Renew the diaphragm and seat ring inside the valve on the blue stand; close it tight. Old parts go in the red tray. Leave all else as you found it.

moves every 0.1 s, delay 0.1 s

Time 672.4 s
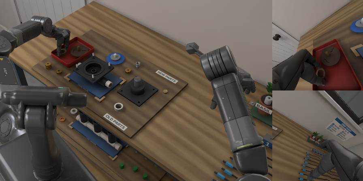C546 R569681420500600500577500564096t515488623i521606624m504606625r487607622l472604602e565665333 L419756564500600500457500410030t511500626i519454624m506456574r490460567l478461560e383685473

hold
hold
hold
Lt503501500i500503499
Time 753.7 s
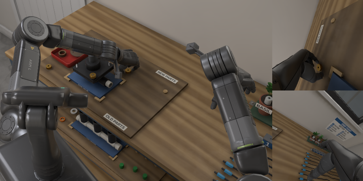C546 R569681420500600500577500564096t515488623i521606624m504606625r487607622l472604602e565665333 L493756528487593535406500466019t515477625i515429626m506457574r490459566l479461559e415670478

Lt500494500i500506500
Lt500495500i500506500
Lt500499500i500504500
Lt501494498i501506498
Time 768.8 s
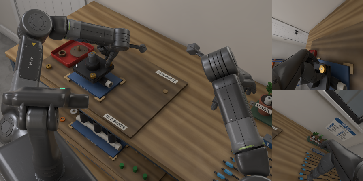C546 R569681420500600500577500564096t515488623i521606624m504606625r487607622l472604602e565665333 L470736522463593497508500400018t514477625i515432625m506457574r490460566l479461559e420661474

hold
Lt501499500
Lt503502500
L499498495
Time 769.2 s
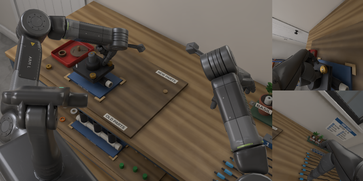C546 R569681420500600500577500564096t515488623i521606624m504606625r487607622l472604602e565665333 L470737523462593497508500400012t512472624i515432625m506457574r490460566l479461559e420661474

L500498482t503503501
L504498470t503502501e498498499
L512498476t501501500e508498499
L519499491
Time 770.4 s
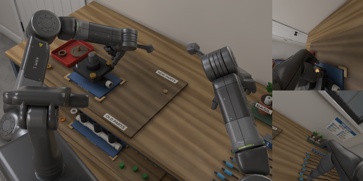C546 R569681420500600500577500564096t515488623i521606624m504606625r487607622l472604602e565665333 L477736522463593497508500400016t519476625i515433625m506457574r490460566l479461559e427661474

L480500503t493494499
Lt493490498
L498499501500500500500t497493499
Lt500499500
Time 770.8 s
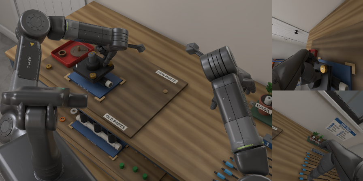C546 R569681420500600500577500564096t515488623i521606624m504606625r487607622l472604602e565665333 L469737523463593497508500400015t513474624i515432625m506457574r490460566l479461559e420661474

L501498498t502501500
hold
Lt502501500
L500499499t502501500
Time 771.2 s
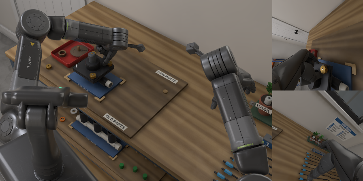C546 R569681420500600500577500564096t515488623i521606624m504606625r487607622l472604602e565665333 L470736523463593497509500400015t514474624i515432625m506457574r490460566l479461559e420661474

Lt502500500
hold
Lt503499501
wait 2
L500491499t503504500i500496500
L500481499
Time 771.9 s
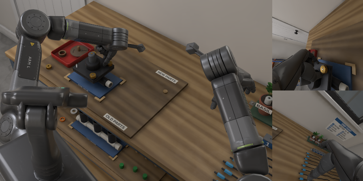C546 R569681420500600500577500564096t515488623i521606624m504606625r487607622l472604602e565665333 L470736523462593497508500400017t515476625i515432625m506457574r490460566l479461559e420661474

L496464500501500498500t502504499
L488453501501500497500t500501499
L473454503500500495500t498500500
L459467505500500494500
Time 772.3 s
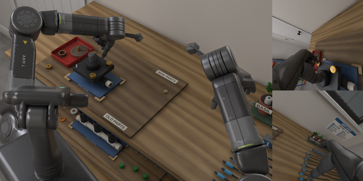C546 R569681420500600500577500564096t515488623i521606624m504606625r487607622l472604602e565665333 L465720524466594498508500400022t517479624i516429625m506457574r490460566l479461559e411656471

L448486508500499492500
L443501510501500492500e435533496
L443514510501500492500
L445520509501500492500
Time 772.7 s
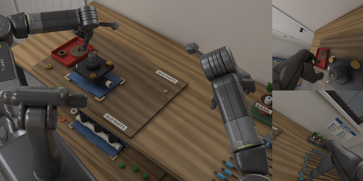C546 R569681420500600500577500564096t515488623i521606624m504606625r487607622l472604602e565665333 L447718527476597498508500400022t515479625i516429625m506457574r490460566l479461559e392662470

L448524508501500493500
L451527508501500493500
L454530508500500493500e477605484
L453533508500500492500e487597477
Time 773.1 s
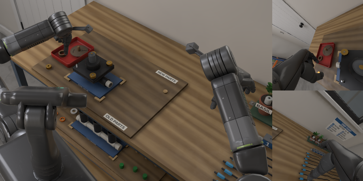C546 R569681420500600500577500564096t515488623i521606624m504606625r487607622l472604602e565665333 L425730531488599499508500400022t515479625i516429625m506457574r490460566l479461559e369703465

L450536507501499493500e491577471
L452536506501499494500e491557469
L461532505501499495500
L472526504501500496500
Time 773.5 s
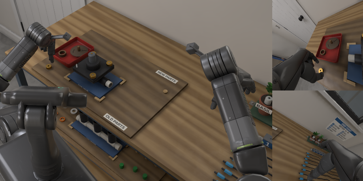C546 R569681420500600500577500564096t515488623i521606624m504606625r487607622l472604602e565665333 L409743534497600500508500400022t515479625i516429625m506457574r490460566l479461559e367724456

L486515502
L495506500
L500500499
hold
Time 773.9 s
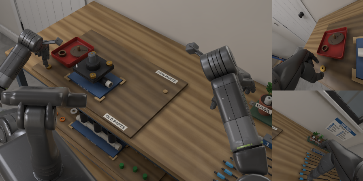C546 R569681420500600500577500564096t515488623i521606624m504606625r487607622l472604602e565665333 L404749535500600500508500400022t515479625i516429625m506457574r490460566l479461559e366732450

hold
L501507500
L501516501
L500520501
L500516500
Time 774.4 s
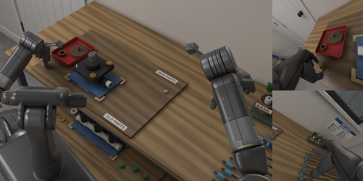C546 R569681420500600500577500564096t515488623i521606624m504606625r487607622l472604602e565665333 L404754536500600500508500400022t515479625i516429625m506457574r490460566l479461559e366734449

L500510499
L500503499500500499500
L500499499
hold
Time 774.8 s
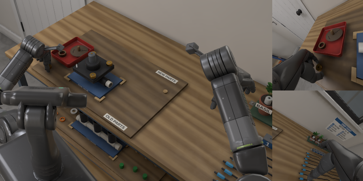C546 R569681420500600500577500564096t515488623i521606624m504606625r487607622l472604602e565665333 L404757536500600500508500400022t515479625i516429625m506457574r490460566l479461559e366735448

hold
Lt500494500i500505500
hold
Lt500494500
Lt500495500i500505500
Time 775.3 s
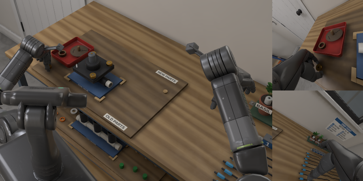C546 R569681420500600500577500564096t515488623i521606624m504606625r487607622l472604602e565665333 L404757536500600500508500400014t515473625i516433625m506457574r490460566l479461559e366735448

Lt500495500i500505500
Lt500495500i500505500
Lt500497499i500503499
Lt500492497i501508497m500500498r500500498l500499499
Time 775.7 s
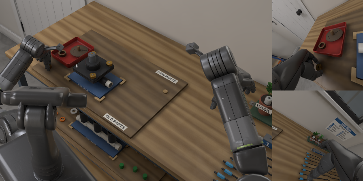C546 R569681420500600500577500564096t515488623i521606624m504606625r487607622l472604602e565665333 L404757536500600500508500400010t515471625i515435626m506457574r490460566l479461559e366735448

Lt501487495i502513495m500500497r500500497l500500497
Lt501486496i502514496m500500497
L500496499t501486496i502513496m500500497r500500497l501500497
L501492499m500500497r500500497
